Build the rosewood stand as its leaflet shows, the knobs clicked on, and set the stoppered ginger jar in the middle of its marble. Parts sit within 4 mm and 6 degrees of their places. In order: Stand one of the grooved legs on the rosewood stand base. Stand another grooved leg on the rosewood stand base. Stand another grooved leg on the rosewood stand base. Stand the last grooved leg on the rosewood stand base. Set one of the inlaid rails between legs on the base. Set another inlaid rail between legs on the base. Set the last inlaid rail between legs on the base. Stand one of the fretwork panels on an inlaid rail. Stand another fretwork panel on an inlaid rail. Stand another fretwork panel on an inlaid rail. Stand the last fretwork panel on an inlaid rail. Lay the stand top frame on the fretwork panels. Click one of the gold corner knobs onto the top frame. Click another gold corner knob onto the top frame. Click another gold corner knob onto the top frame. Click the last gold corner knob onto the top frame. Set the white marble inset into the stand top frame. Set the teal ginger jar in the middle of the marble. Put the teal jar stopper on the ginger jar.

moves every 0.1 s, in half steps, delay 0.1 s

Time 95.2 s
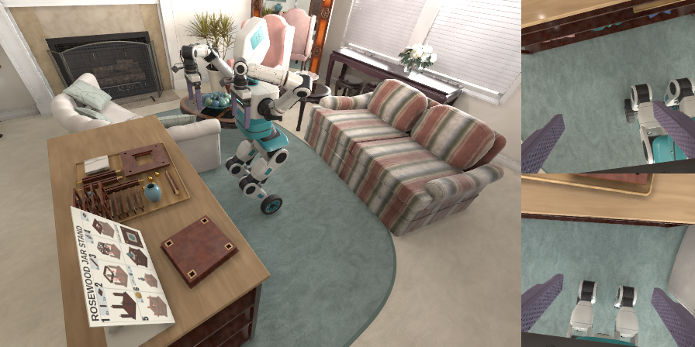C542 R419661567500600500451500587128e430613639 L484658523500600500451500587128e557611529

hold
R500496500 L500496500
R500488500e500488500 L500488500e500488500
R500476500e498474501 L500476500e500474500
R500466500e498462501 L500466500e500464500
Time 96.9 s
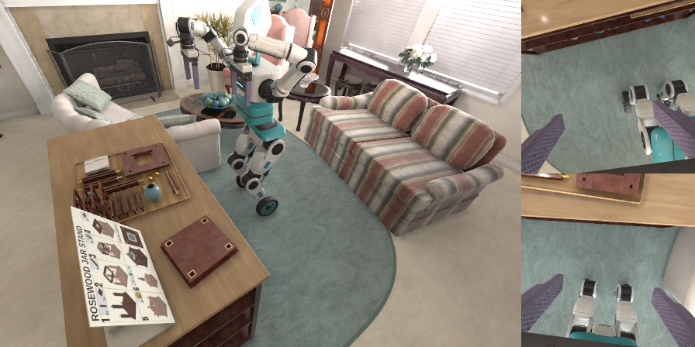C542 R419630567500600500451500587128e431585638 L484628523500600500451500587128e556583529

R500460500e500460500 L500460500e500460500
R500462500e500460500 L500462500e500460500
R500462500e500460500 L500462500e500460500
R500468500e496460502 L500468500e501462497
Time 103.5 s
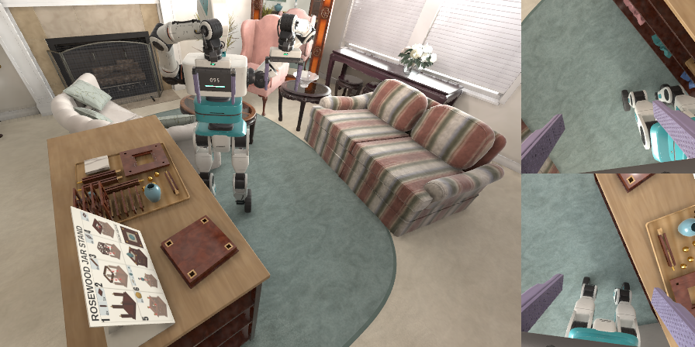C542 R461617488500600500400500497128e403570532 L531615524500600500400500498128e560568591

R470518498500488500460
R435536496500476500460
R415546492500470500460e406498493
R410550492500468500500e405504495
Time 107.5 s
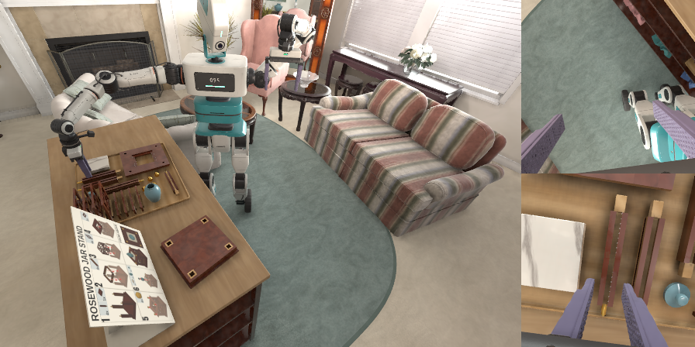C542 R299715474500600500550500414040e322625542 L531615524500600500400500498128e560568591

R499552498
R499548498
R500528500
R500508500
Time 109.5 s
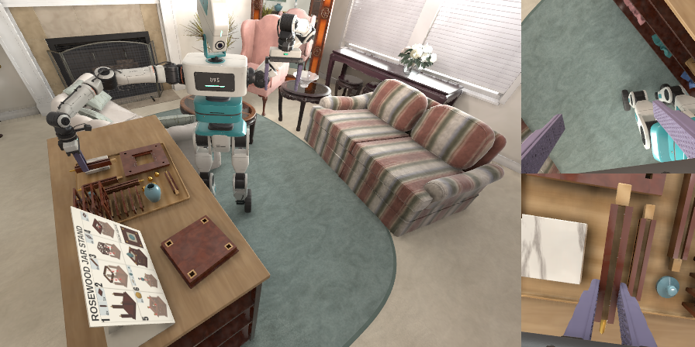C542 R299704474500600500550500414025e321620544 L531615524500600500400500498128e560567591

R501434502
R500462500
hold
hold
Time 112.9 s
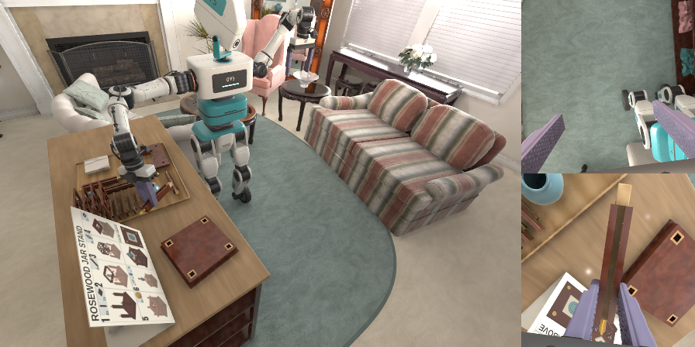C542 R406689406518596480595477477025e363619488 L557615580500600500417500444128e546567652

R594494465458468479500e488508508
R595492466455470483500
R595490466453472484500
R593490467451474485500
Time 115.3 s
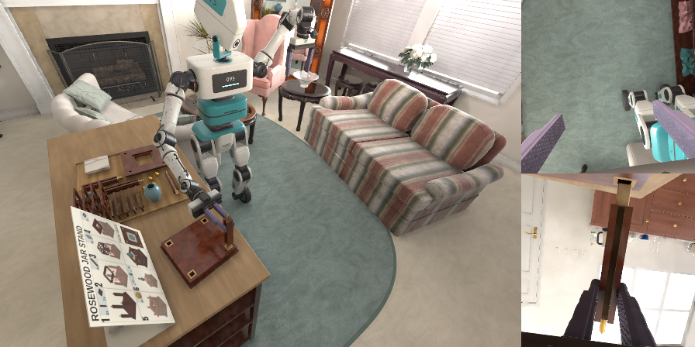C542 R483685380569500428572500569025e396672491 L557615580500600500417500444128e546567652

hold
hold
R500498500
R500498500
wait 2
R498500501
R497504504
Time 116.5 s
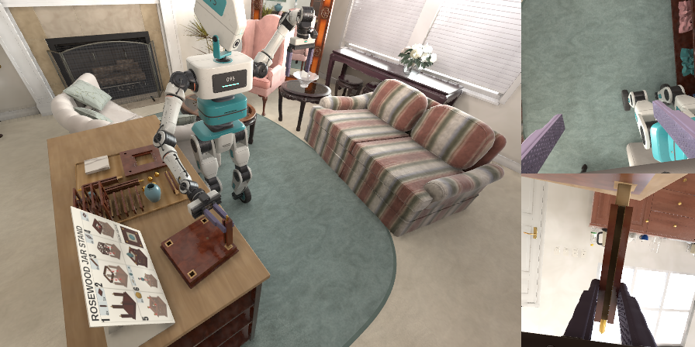C542 R482686381569500428572500569025e396672491 L557615580500600500417500444128e546567652

R500512500500500500500
R500512500
R500510500
R500510500
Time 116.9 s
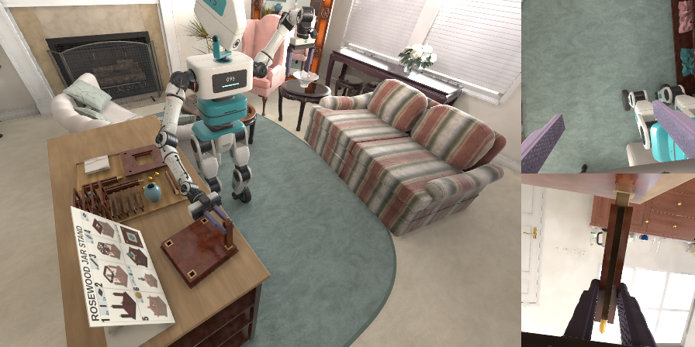C542 R482689381569500428572500569025e397673492 L557615580500600500417500444128e546567652

R500510500
R500510500
R500510500
R500510500
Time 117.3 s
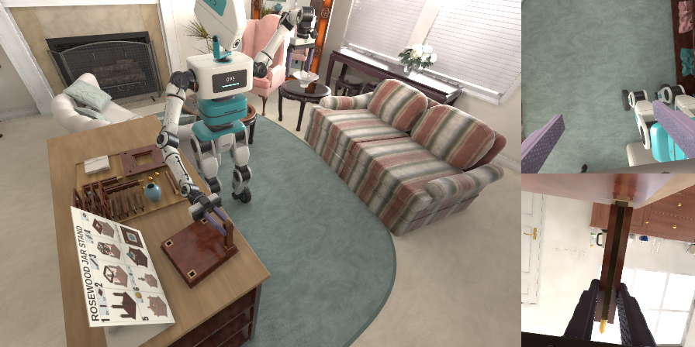C542 R482691380569500428572500569025e398674492 L557615580500600500417500444128e546567652

R500508500
hold
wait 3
R499504503
hold
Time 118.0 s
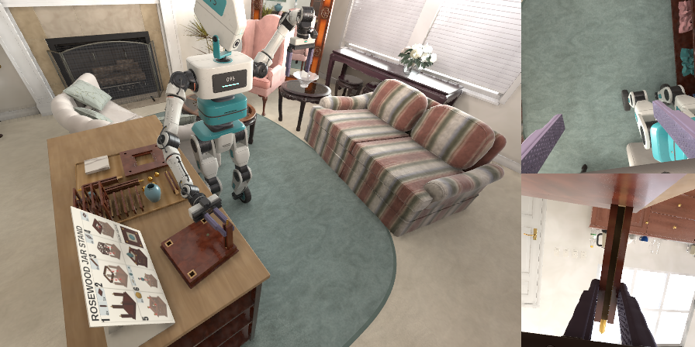C542 R482692380569500428572500569025e399674492 L557615580500600500417500444128e546567652

hold
R500506500
hold
R500500500500500500500
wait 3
R500500500500500500515
hold
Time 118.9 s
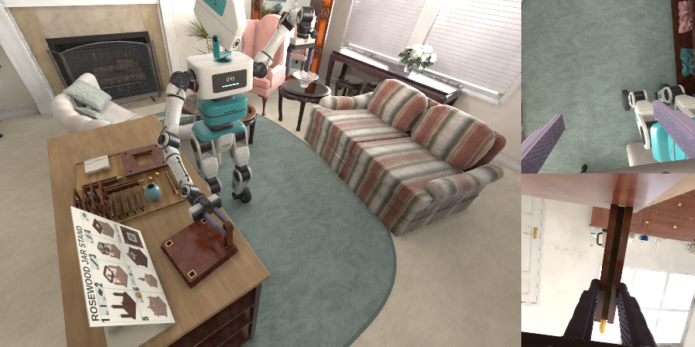C542 R482692381569499428572500569025e400674493 L557615580500600500417500444128e546567652

hold
hold
hold
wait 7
R500464500
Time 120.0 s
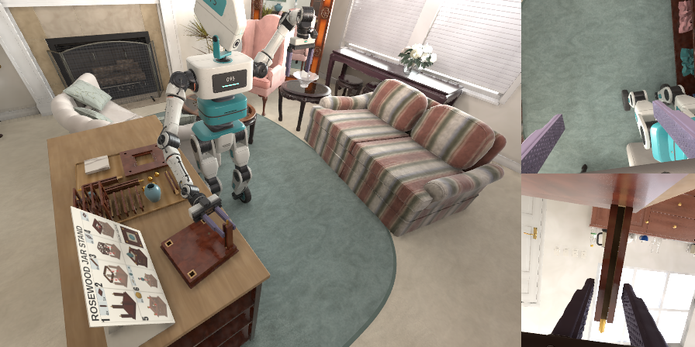C542 R482692381569499428572500569040e399674493 L557615580500600500417500444128e546567652

R500426500503500501500
R495406503
R487404509507500501500
R462436531522500504500
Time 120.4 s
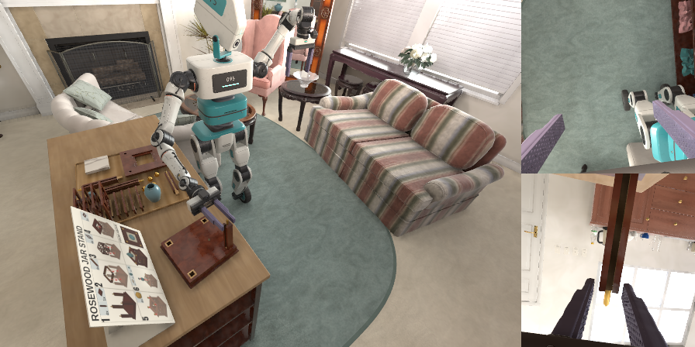C542 R482679381569500427573500569040e392670490 L557615580500600500417500444128e546567652

R434478555537500510500
R417510566544502511500
R411524567546506510500e404386518
R408528566546508510500e421406530
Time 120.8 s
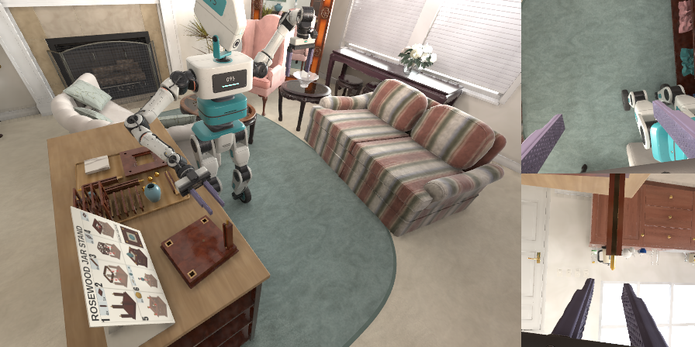C542 R469671391567521429574488566040e368647488 L557615580500600500417500444128e546567652

R409528568546508510500
R409524568543508509500
R411522567543510509500
R411520567540512508500
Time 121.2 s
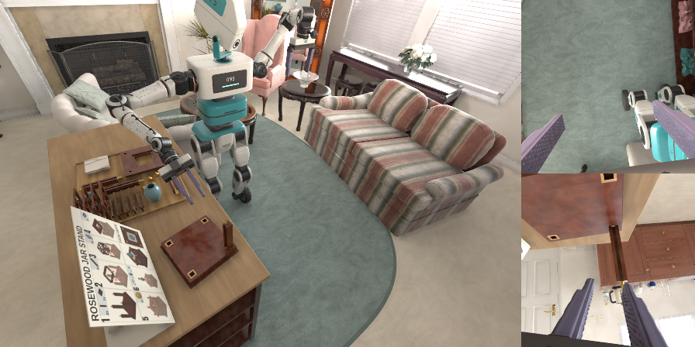C542 R449677406560549436580473554040e352631497 L557615580500600500417500444128e546568652

R412518564539514507500
R407518560538516507500
R406516558538518507500
R403516557536520508500
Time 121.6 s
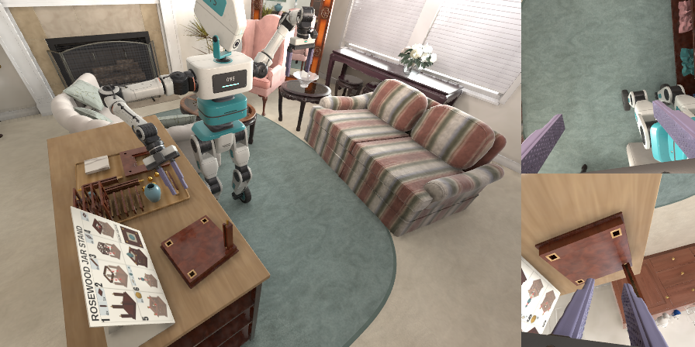C542 R428681420549570448587464534040e342625508 L557615580500600500417500444128e546568652

R402514553533522508500
R400514550533524508500
R400514545531524508500
R399514544529524508500
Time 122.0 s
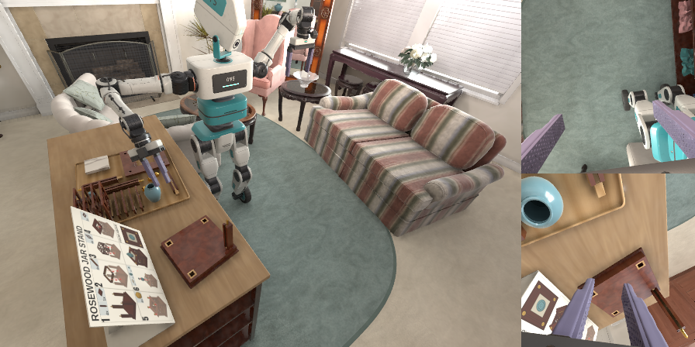C542 R406685433537584461593464509040e336622519 L557615580500600500417500444128e546568652

R396514543528526506500
R394512539526528507500e488494533
R394512539524530508500
R395514537522530509500
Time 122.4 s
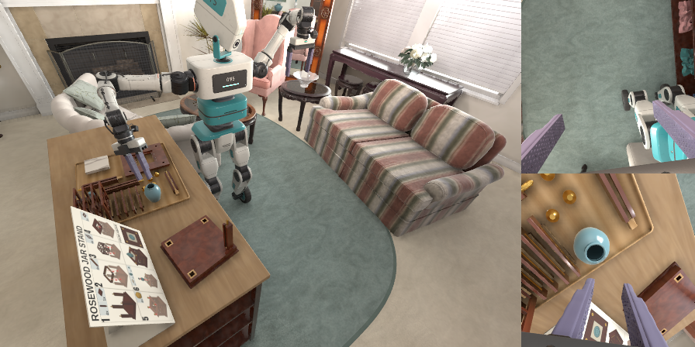C542 R383688443526593473594469483040e332619527 L557615580500600500417500444128e546568652

R394514535522530509500
R395512532520530508500
R392512531518530509500
R393512529515532508500
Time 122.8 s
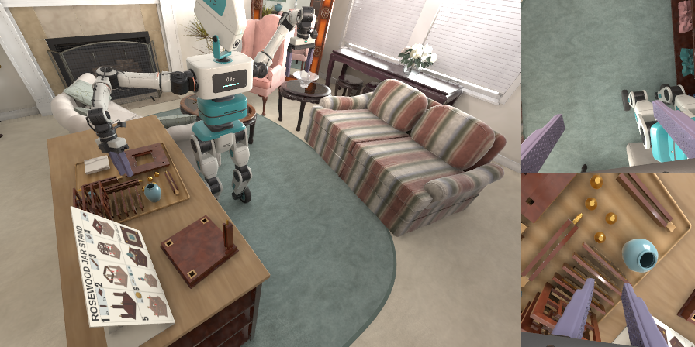C542 R360691450516597484588479457040e331616533 L557615580500600500417500444128e546568652

R394512526515532508500
R394518526514532509500
R397526522511532508500
R401538522510530506500
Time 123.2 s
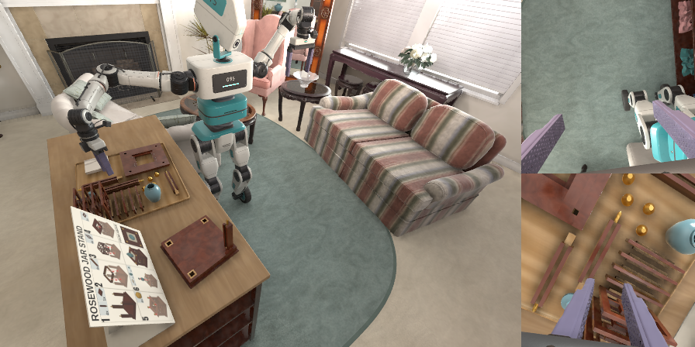C542 R336694456508599493575490435040e331614535 L557615580500600500417500444128e546568652

R406550519508528507500
R413556516506528508500
R424556515505524506500
R445556511503518505500
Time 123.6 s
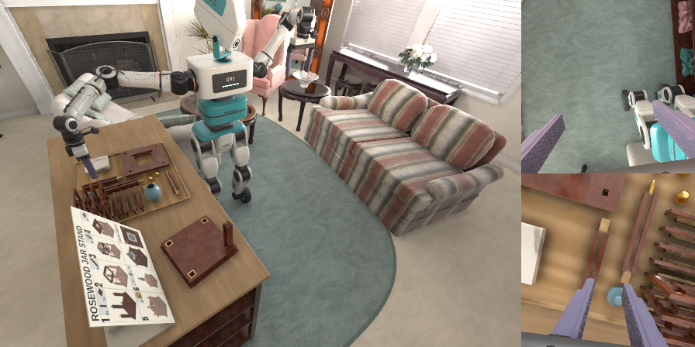C542 R315704461502600499559497419040e331616531 L557615580500600500417500444128e546568652

R464552505502512504500
R481532503
hold
R500500500
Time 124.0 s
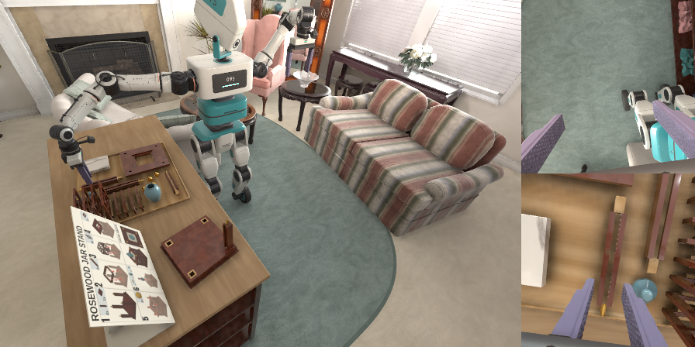C542 R306715462501600501551500414040e333619526 L557615580500600500417500444128e546568652

hold
hold
hold
R500522500498502501500
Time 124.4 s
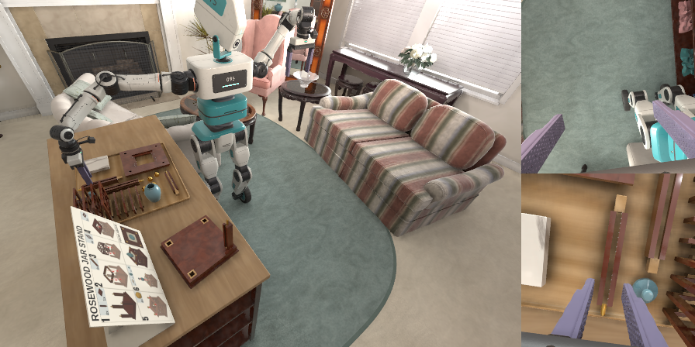C542 R306715462500600500551500414040e333619526 L557615580500600500417500444128e546568652

R500546500
R501554497
R499548498
R500528500
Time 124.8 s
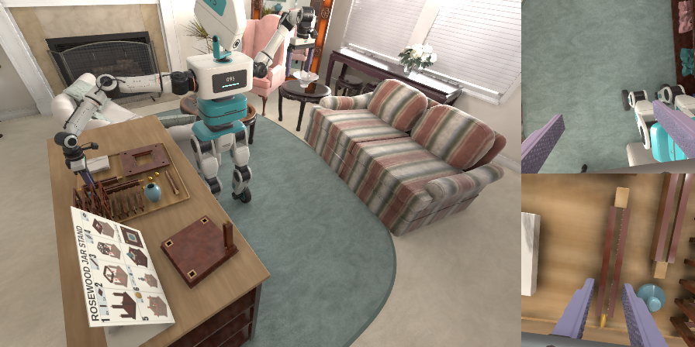C542 R306723462500600500550500413040e334622523 L557615580500600500417500444128e546568652

hold
hold
R500498500500500500460
R500500500
hold
